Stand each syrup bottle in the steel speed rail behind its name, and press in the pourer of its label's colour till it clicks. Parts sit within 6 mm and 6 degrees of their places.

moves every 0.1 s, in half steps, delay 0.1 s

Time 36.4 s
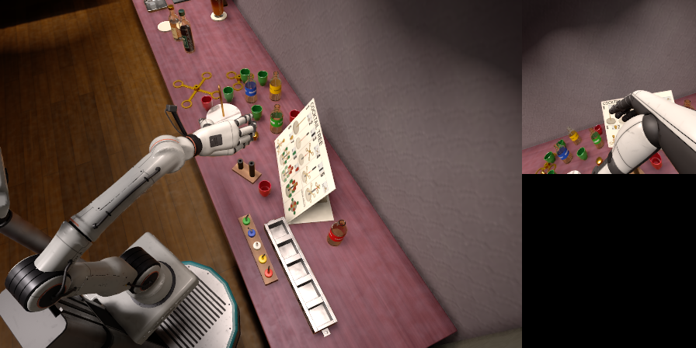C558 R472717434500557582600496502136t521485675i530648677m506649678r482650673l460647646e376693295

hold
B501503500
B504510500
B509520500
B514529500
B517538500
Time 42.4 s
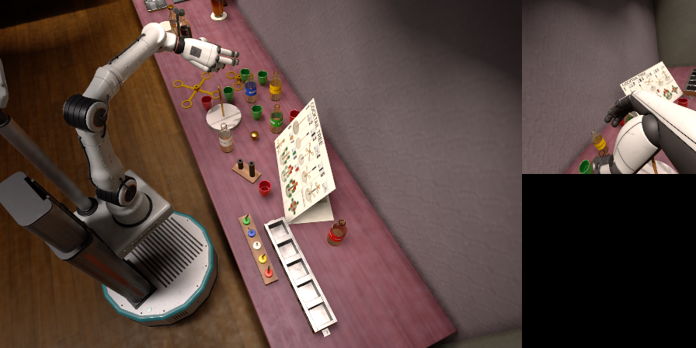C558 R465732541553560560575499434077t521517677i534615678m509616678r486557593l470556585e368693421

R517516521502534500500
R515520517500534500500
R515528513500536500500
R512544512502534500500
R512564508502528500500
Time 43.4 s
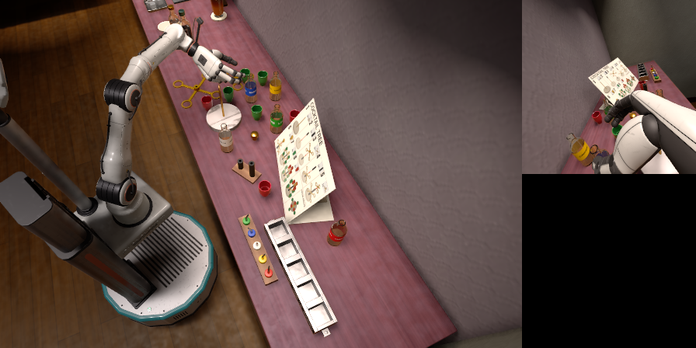C558 R474762547576559527533500406077t521518677i534616678m509616678r486557593l470556585e380713461

R508560500
R508538498
R504514498
hold
hold
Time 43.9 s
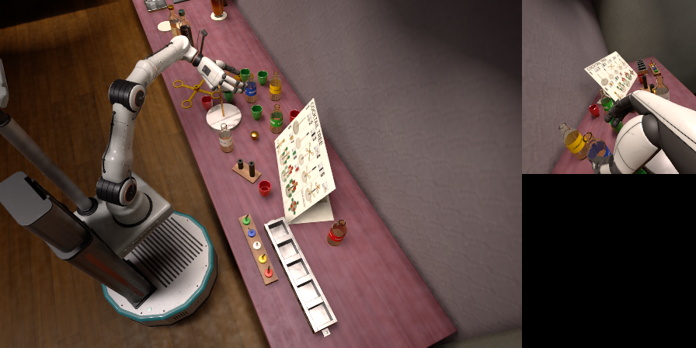C558 R476774547576559526533500406077t521518677i534616678m509616678r486557593l470556585e382717464

hold
hold
hold
R502496494
hold
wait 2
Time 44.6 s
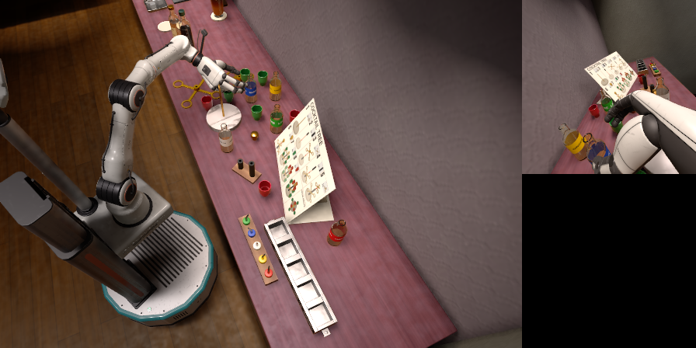C558 R476774547576559526533500406077t521518677i534616678m509616678r486557593l470556585e382716464

R510510504
R522526509
R533540515
R537544519t500503500i500497500m500497500
R533540519t500505500i500495500m500495500
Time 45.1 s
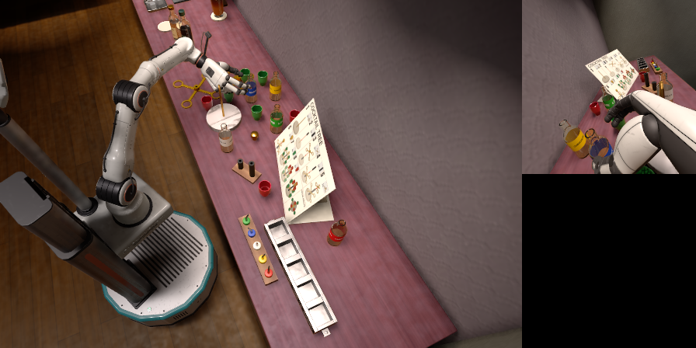C558 R480779549576560526533500405077t521518677i534616678m509616678r486557593l470556585e384721468

R527532513i500495500m500495500
R514516505t500503500i500499500m500498500
Rt500509499i500496500m500496499r500500497l501500497
Rt500501500i500499500m500499500r499500500l501500500
Rr500500501l500500501
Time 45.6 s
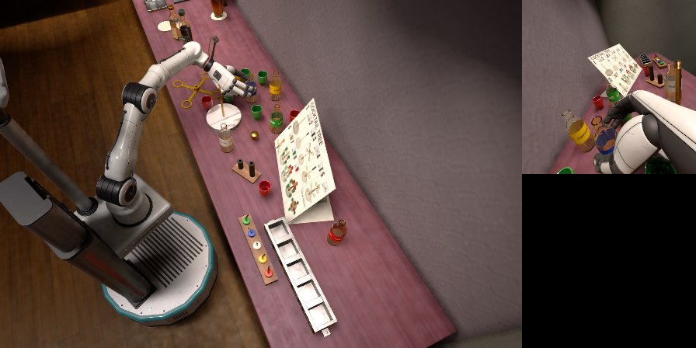C558 R486787553576559526533500406064t522525676i534610678m509610678r486557593l470556584e388727472

Rt500500501i500497500m500498500r500500502
Rt500508500i500491500m500492500
Rt500512500i500488500m500488500
Rt500501500i500498500m500498500
Rt500505499i500500499m500500499r500500499l501500499
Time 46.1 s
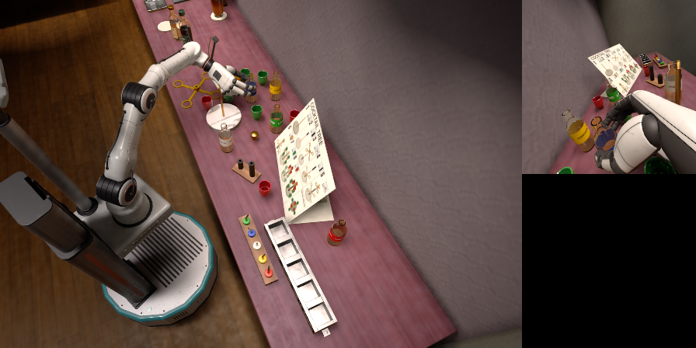C558 R486787553576559526533500406050t522530677i534601678m509602678r486557594l469556585e387727472

Rt501515497i499496499m500497498r500500496l501500496
Rt502522495i499491498m500492497
Rt502519495i499490498m500491497r500500496l501501496
R500494496t501520496i499487498m500488497r500500496l501501496
R500480496r500500496
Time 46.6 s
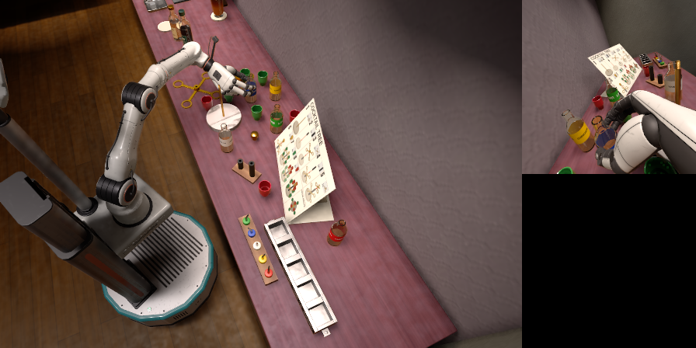C558 R486787553576559526533500406048t522533676i534602678m509603677r486557589l470556580e387727472

R500462496t501520496r500501496l500501497
R500438498t502522495i499489498r500501496l500501497
R500426498
R500434496r499501496l500501497
R500454496
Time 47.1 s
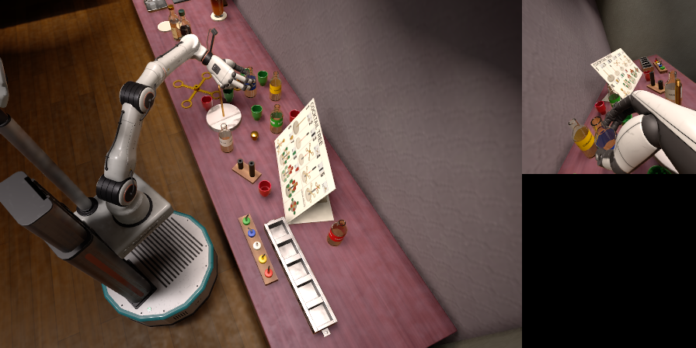C558 R486775553576560526533500406048t521532676i534600678m509602678r486558583l470558575e387725470

R502474498
Rr500502499l500501499
hold
hold
R500478494502502500500r499502499
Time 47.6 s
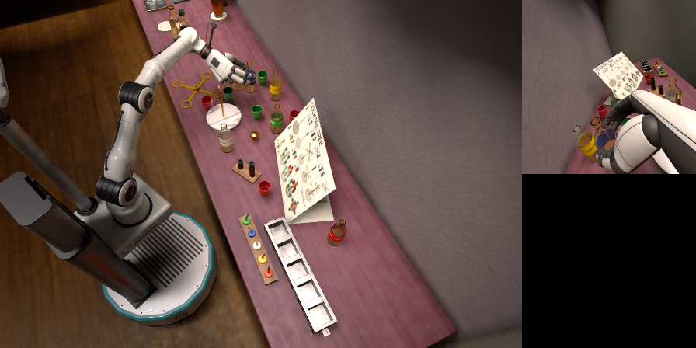C558 R486769553576560526533500406048t521532676i534600678m509602678r486560580l469560573e387724470

R500456490502504500500
R503434476500510500500
R508422460500514500500
R515428435500514500500
R519442413500514500500
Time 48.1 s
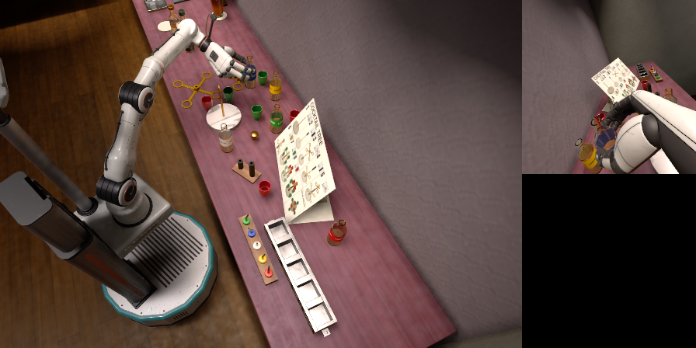C558 R487757548577560522527500404047t521532676i534600678m509602678r485561579l469560572e387723469

R522460399500514498500
R522474397500514498500
R522488393500512500500
R520494391500512500500
R520494389498512500500t503522495
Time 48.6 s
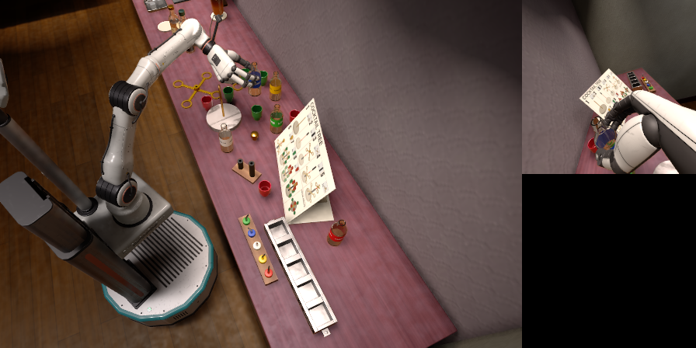C558 R492747522580559513516500401047t521532676i534600678m509602678r485561579l469560572e386709453

R520496391498512500500
R520500391500510502500
R520502391500510502500
R520500391500510500500
R518500391498510500500
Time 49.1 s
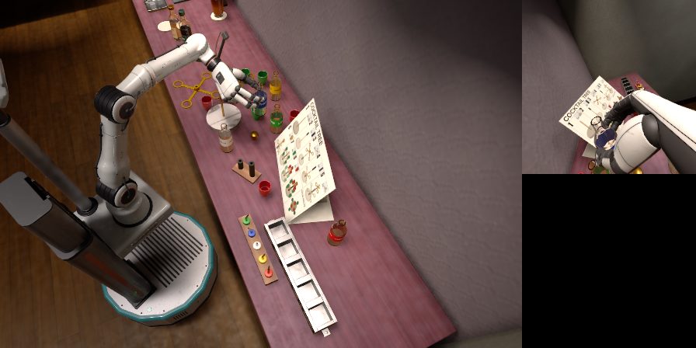C558 R498747492580559506508501400047t522532676i534600678m509602678r485561579l469560572e383700436

R518500391498510500500
R518500391500510500500
R518502393500510500500
R516502391498510500500
R516502393498510500500
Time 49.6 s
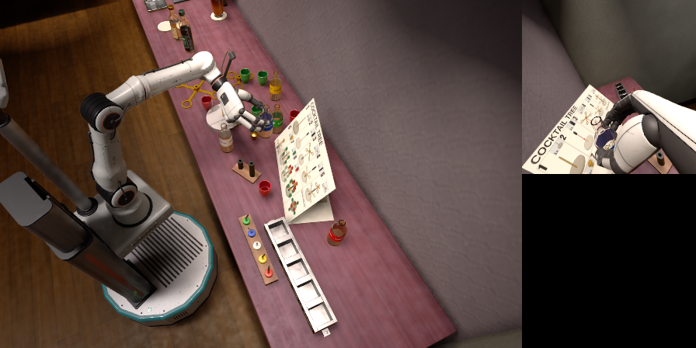C558 R504748463581559500500501400047t522532676i534600678m509602678r485561579l469560572e379694422

R516500391500512500500
R518502391500512500500
R518502393498510500500
R518502393498510500500
R518502393500512500500
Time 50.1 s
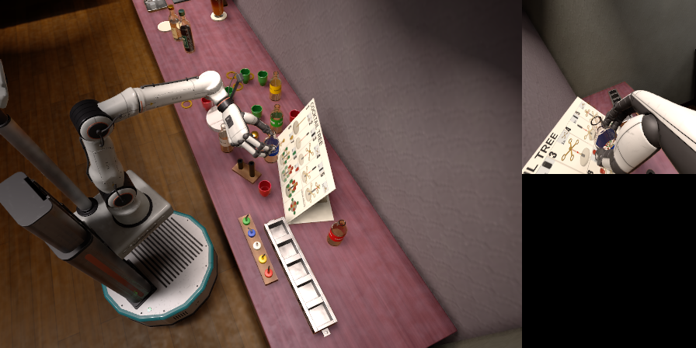C558 R509749433580559494492500400047t522532676i534600678m509602678r485561579l469560572e374692413

R518504393500512500500
R520504395498512500500
R520504393498512500500
R520504395500512500500
R522504393500512498500
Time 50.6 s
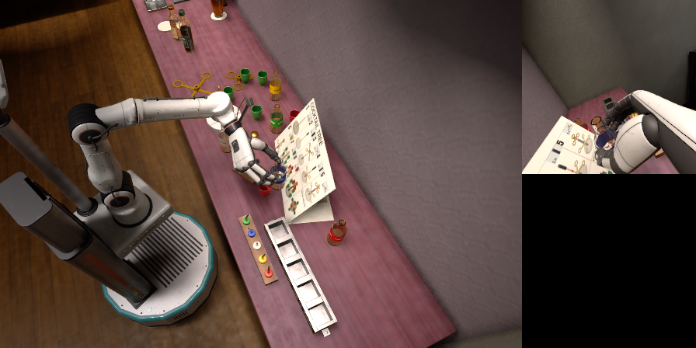C558 R515750404579560486483500402047t522532676i534600678m509602678r485561579l469560572e373692409

R524504395498512498500
R524504397498512500500
R524504395498512500500
R526506397498512500500
R528504397500512498500
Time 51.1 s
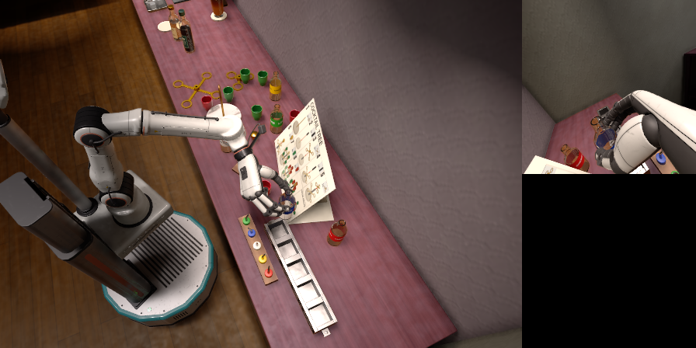C558 R522752375577560479473500404047t522532676i534600678m509602678r485561579l469560572e378693407

R530504397500512498500
R530506397498512500500
R532506399498512500500
R534504399498510498500
R534504399498510498500
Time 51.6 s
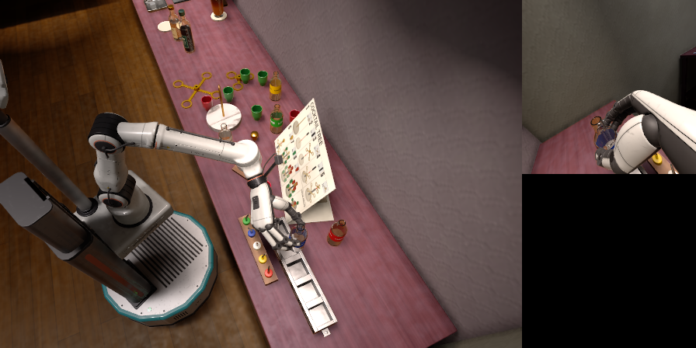C558 R530755346574560471464500407047t522532676i534600678m509602678r485561579l469560572e391696403

R534506399498510498500
R536508400498510498500
R538508400498510498500
R538512400498510498500
R536518404500510498500
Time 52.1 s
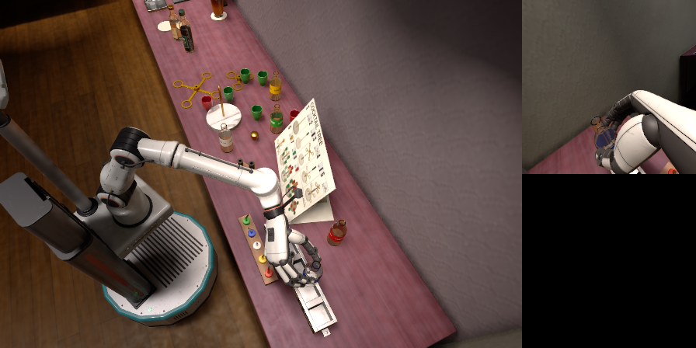C558 R540757318572560465456500410047t522532676i534600678m509602678r485561579l469560572e406704395

R533532415498508498500
R527542429498506498500
R516546457498504498500
R507538484
R502522498
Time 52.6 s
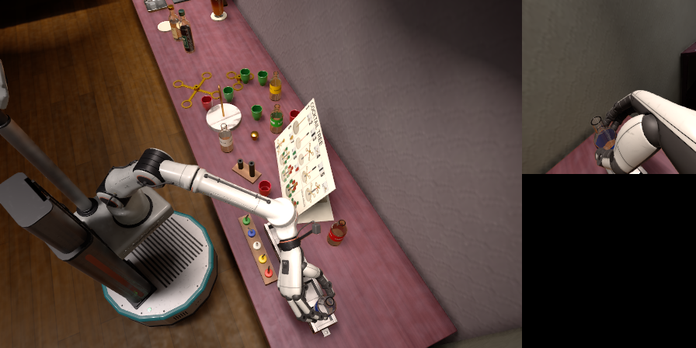C558 R548767297570560460450500413047t522532676i534600678m509602678r485561579l469560572e420715386

hold
R498498502
R498498502
hold
hold
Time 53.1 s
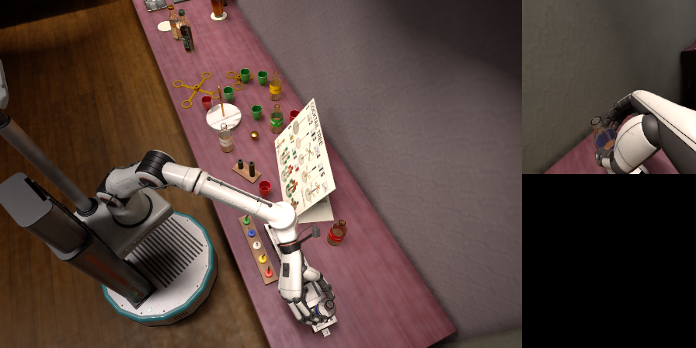C558 R548770297570559460450500413047t522532676i534600678m509602678r485561579l469560572e421716385

R498498504
R496496504
R496496504
hold
hold
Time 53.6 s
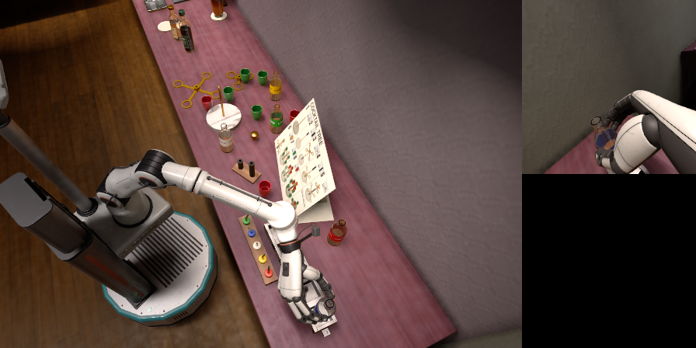C558 R548770297570559460450500413047t522532676i534600678m509602678r485561579l469560572e421716386

hold
R498508498
R498520498
R498524498
R498522500
R496524500
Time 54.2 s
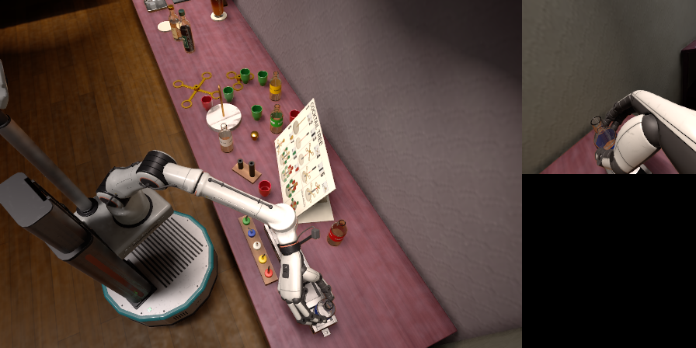C558 R548774297570559460450500413047t522532676i534600678m509602678r485561579l469560572e421717385

R498528502500502500500
R498536502
R498538502
R498530500
R498520500
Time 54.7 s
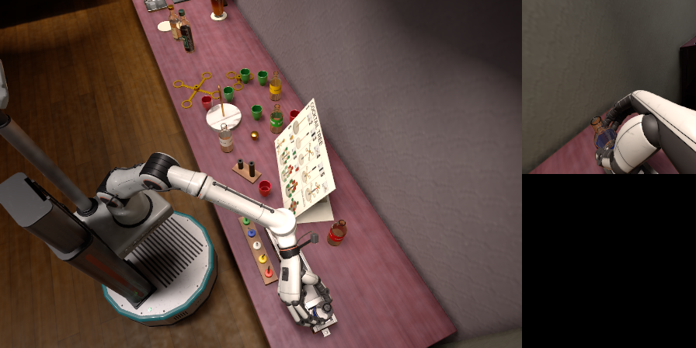C558 R548783297569559459449500414047t522532676i534600678m509602678r485561579l469560572e423719385

R498510502i498489497
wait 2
R498500500
Rt502516497i499491498m500492498
Rt501506499i499497499m500497499
Rt500499500i500501500m500501500
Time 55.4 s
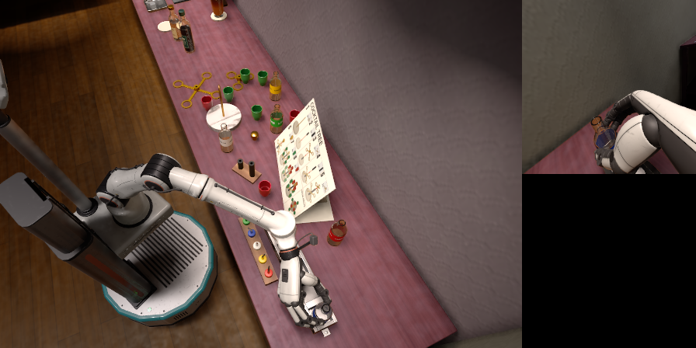C558 R548786297569559459449500414048t522532676i534600678m509602678r485561579l469560572e424720384

Ri500501500
Rt500499500i500502500m500502500
Rt500498500i500502500m500503500
Rt500496500i500504500m500505500
Ri500504500m500502500
Rr500499502l500499502
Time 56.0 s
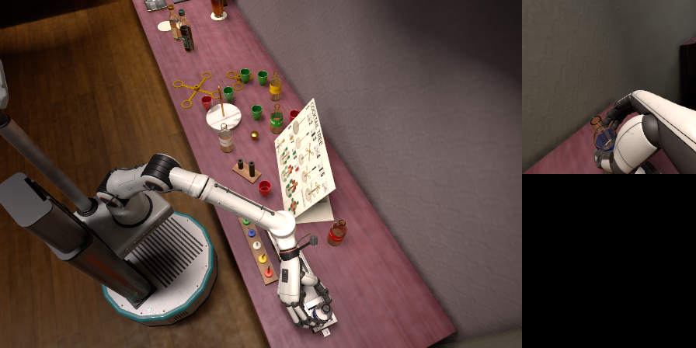C558 R548786297569559459449500414056t522528677i534604678m509606678r485561579l469560572e424720384

Rt499499500l500500504
R496494502t499497500i499502500m500502500r500497508l501498505
R490482506t499496500i499504500m500504500r500498505l502497508
R482464511r501496506
R471442521500502500500r500498505l501498504
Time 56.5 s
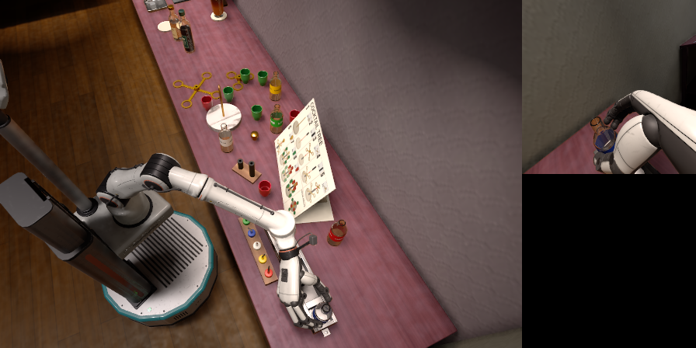C558 R547785297569559459449500414064t522524677i533609678m509609678r486558586l469557579e423719385

R457428534t500498500i500502500m500502500l500500502
R446434552502502502500t500495500i500504500m500505500r500500503l500500502
R439452569502498502500r500501502
R437470579500492502500r500501502
R435484585500488502500
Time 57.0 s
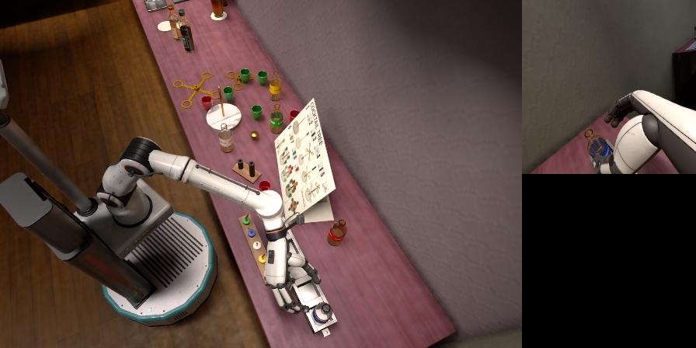C558 R536769308569560459449500414075t521519677i533614678m509615678r486556592l469556584e409706392

R437492589502486502500
R442496590502484502500
R446496592502482502500
R448498596502482502500
R452498598502484504500
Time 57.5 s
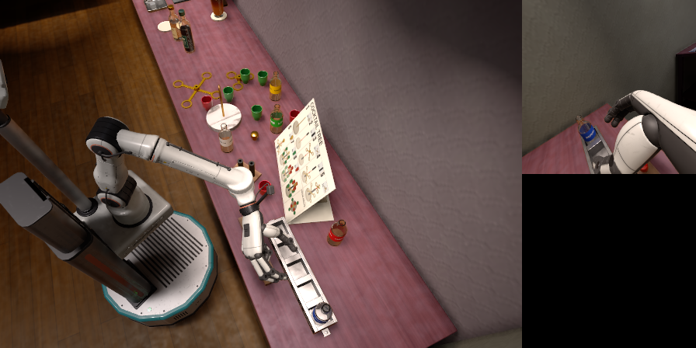C558 R520767332574560469461500408076t521518677i533615678m509616678r486557593l469556584e387695401

R456502598502484504500
R462502600502484502500
R464500604502484502500
R468500603502484502500
R468500603502484502500
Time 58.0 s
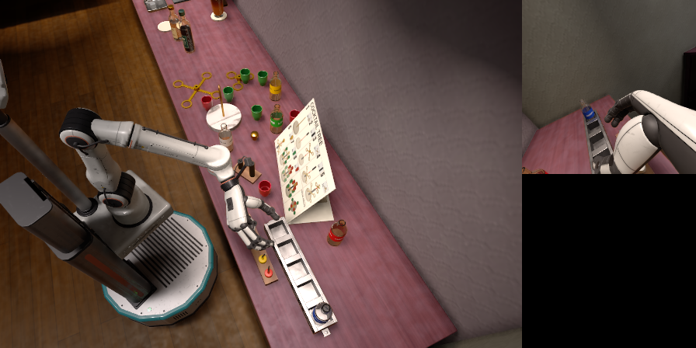C558 R508766360577561480475500403076t521518677i533615678m509616678r486557593l469556584e369691405

R468500603502484502500
R468498603502484504500
R468498601502484504500
R466496601502484502500
R462494600502484502500
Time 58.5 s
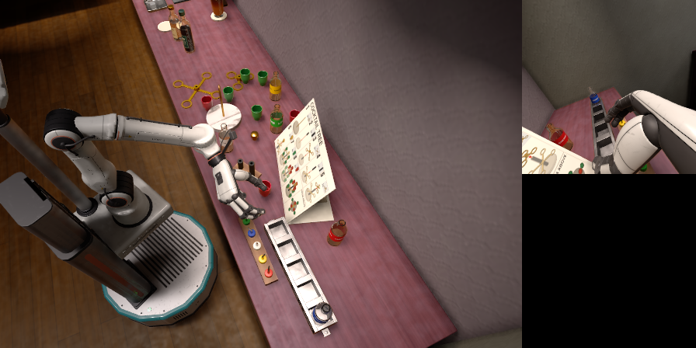C558 R499766388578562490488499401076t521518677i533615678m509616678r486557593l469556584e357691404

R458492598502482502500
R454492594502482502500
R452490594502482502500
R448488592500482502500
R446488590500482502500
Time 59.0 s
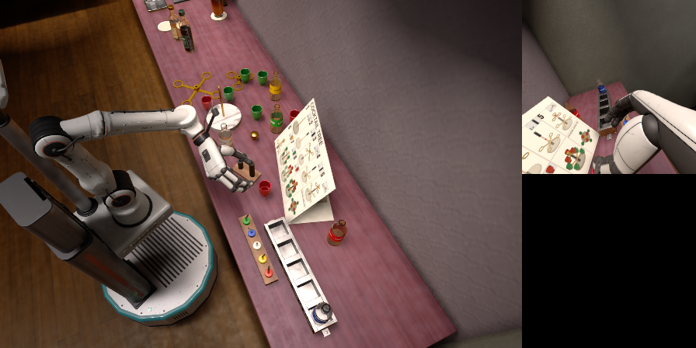C558 R487763415578562501502500400076t521518677i533615678m509616678r486557593l469556584e349692397

R443492588502480504500
R441494586502480504500
R439494586502480504500
R437496587502480502500
R437502587500480502500
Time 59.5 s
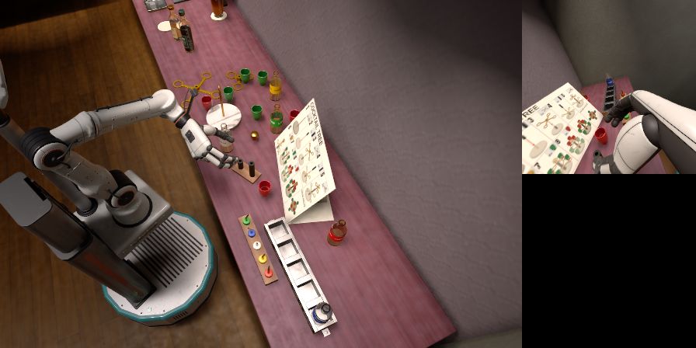C558 R471761439576563513517499402076t521518677i533615678m509616678r486557593l469556584e347694388

R437508585500480504500
R437516585502480504500
R441522582502480504500
R453538572500480504500
R468550555500482504500
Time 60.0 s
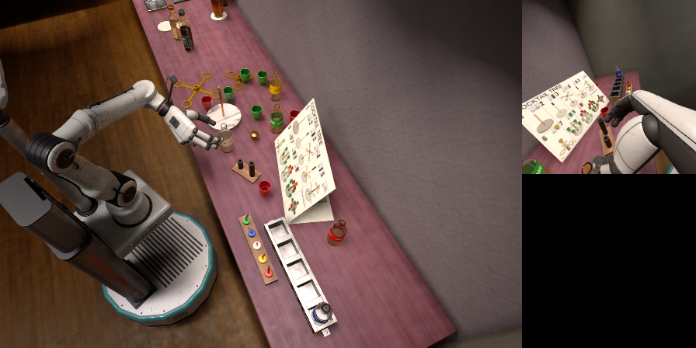C558 R453763462572564525533499406076t521518677i533615678m509616678r486557593l469556584e354694386

R487550535500486502500
R505540518
R506524506
hold
hold
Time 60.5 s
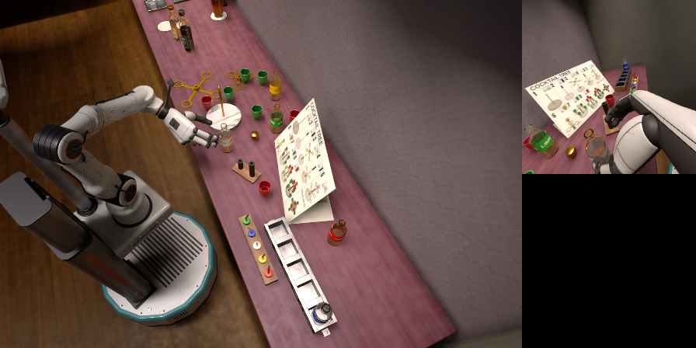C558 R450774471569565531542499409076t521518677i533615678m509616678r486557593l469556584e357692392

hold
hold
hold
R502500498
R502502498
hold
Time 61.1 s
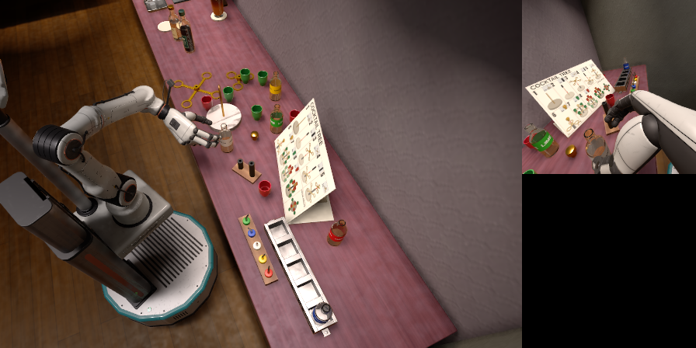C558 R450774471569565532542500409076t521518677i533615678m509616678r486557593l469556584e357692391

hold
hold
R512512506
R522526511
R533536515
R537540517t500504500i500497500m500497500
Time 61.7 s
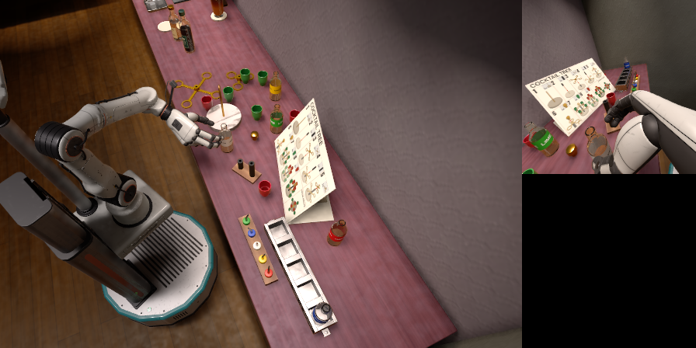C558 R452778472569565532542500409076t521518677i533615678m509616678r486557593l469556584e358692395

R533538515t500506500i500495500m500495500
R524530511t500505500
R514514505i500499500m500499500
Rt500508499i500497500m499497499r500501497l501500498
Rt500501500i500499500m500499500r500500501l501500500
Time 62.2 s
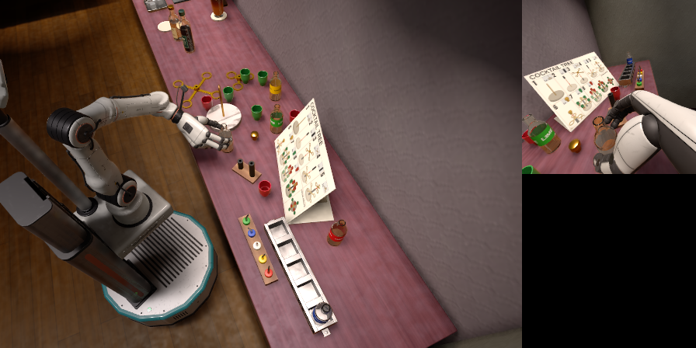C558 R460786476569565531542500409066t521523677i533610678m509611678r486557593l469556584e362691406

Rt500505500i500497500m500496500r500500499l501500499
R500500500t500501500m500499500r500500502l500500501
Rt500507500i500493500m500493500
Rt500510500i500489500m500489500
Ri500490500m500489500
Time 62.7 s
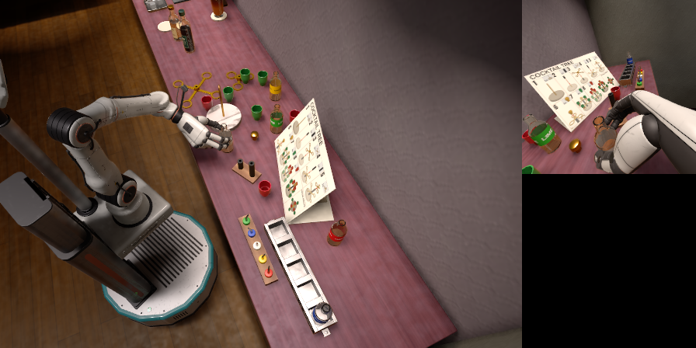C558 R460786476569565532542500409055t522529676i533606678m509607677r486557593l470556584e362691406

Rt500502500i500501500m500501500
R500500498t501512497i499499499m500499498r500500496l501500497
Rt501521495i499495498m499494497
Rt501520495i499491498m499491497r500500496l501501496
R500496498t501520495i499487498m500487497r500500496l501501496
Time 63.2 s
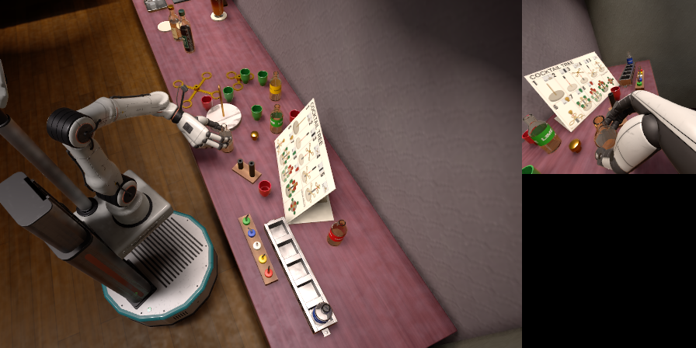C558 R459786476569565532542500409048t522534676i533603678m509604678r486557591l470556582e362691406

R500482498r500500496
R500464500i499488498m500488497r500501496l500501497
R500442500t501521495r500501496l500501497
R500428498
R500434498r499501496l500501497
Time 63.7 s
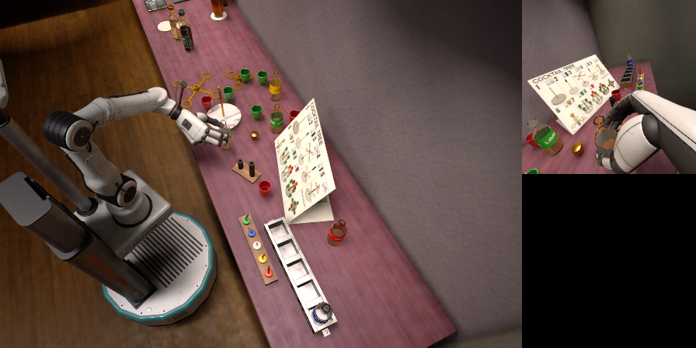C558 R459779476569565532542500409047t522533676i534601678m509603678r486558585l470558576e361691402

R500454498
R500476500
Rr500502498l500501498
hold
hold
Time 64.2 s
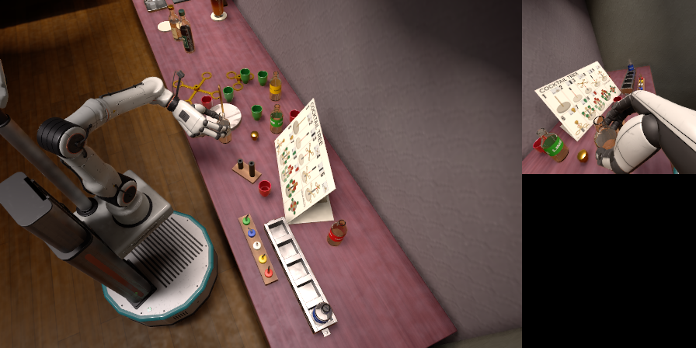C558 R459769476569566532542500409047t522533676i534601678m509603678r486559580l469559573e358692397

R504482494
R507464486500502500500
R517454463502508500500
R528454441500514500500
R539460420500516500500
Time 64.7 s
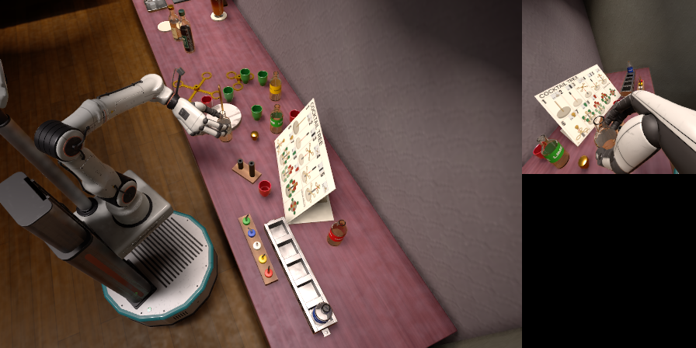C558 R461763472569565530540500408047t521533676i534601678m509603678r486560579l469560572e357692394

R545468412500518498500
R544476408500520498500
R544482408500520498500
R546484408500520498500
R546488408498520498500
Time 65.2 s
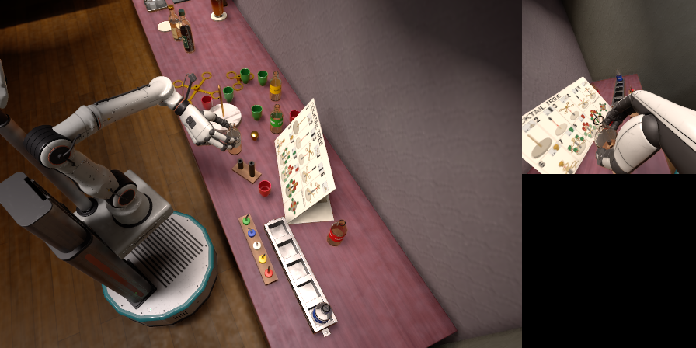C558 R473755449573566519525501403047t521533676i534601678m509603678r486560579l469560572e350693390

R546490408498520498500
R546492406498522500500
R544494406498522500500
R544496408498522498500
R544498406498522498500
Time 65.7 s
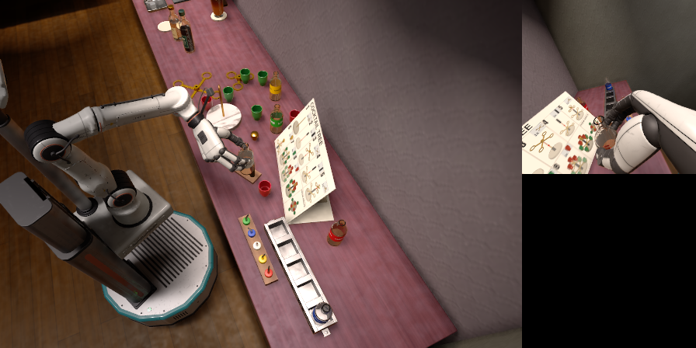C558 R486752423575566506508501400047t521533676i534601678m509603678r486560579l469560572e348693396

R546498408498520498500
R546498408498522498500
R546496408498522498500
R546498408498522498500
R546498406498522498500
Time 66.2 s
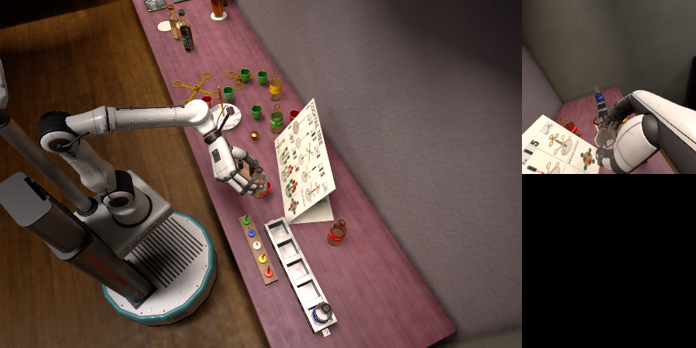C558 R499752397575566492490500401047t521533676i534601678m509603678r486560579l469560572e355691403

R546500408498520498500
R548500408498520498500
R548502408500520498500
R546502408500520500500
R546504406498520500500
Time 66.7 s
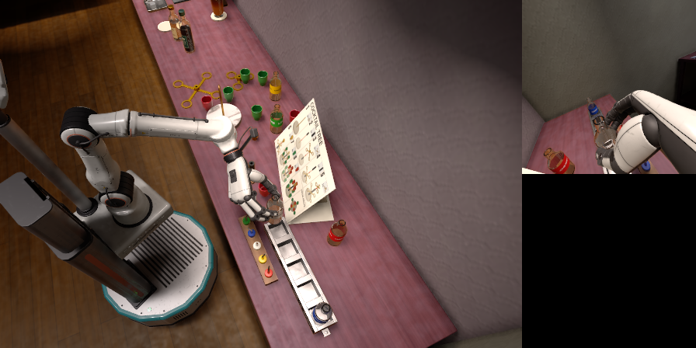C558 R512752371572566479472501404047t521533676i534601678m509603678r486560579l469560572e371692406

R548506408498518498500
R546510410498518498500
R546510408498518498500
R546514408498518498500
R546516410498518498500
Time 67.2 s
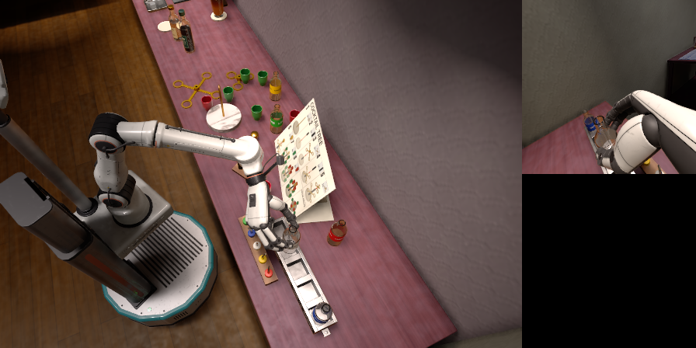C558 R525755345567566467456500410047t521533676i534601678m509603678r486560579l469560572e392696403

R546522410498516498500
R545526414498516498500
R541538424498516498500
R532548441498512498500
R519548463498506498500
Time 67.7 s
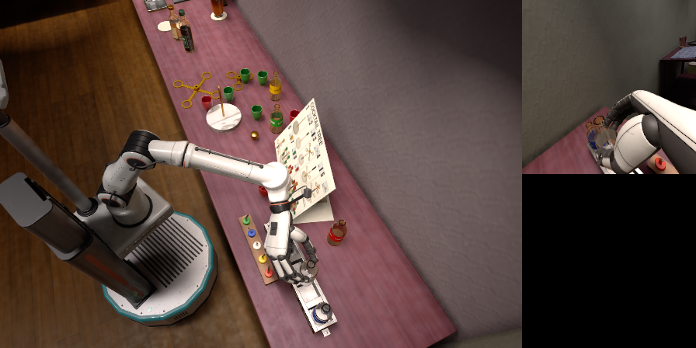C558 R538762321561566457443500418047t521533676i534601678m509603678r486560579l469560572e413708396

R508538488498502498500
R500520500
hold
hold
hold
